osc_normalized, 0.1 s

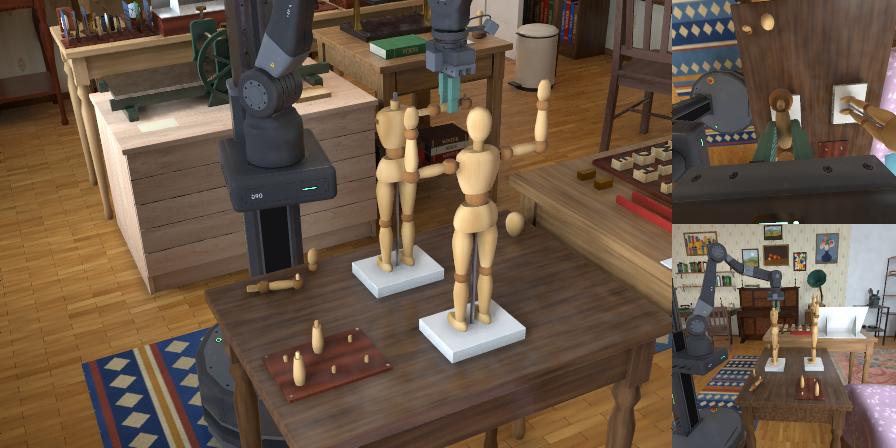R 469 298 1103, 1 0 -100, 98 18 1, 18. Base. Camera 1894 -256 1638, -87 19 -46, 24 97 -5

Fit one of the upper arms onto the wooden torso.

[0.002, -0.012, -0.002, 0.000, 0.000, 0.000, 0.86, 0.000, 0.000, 0.000]
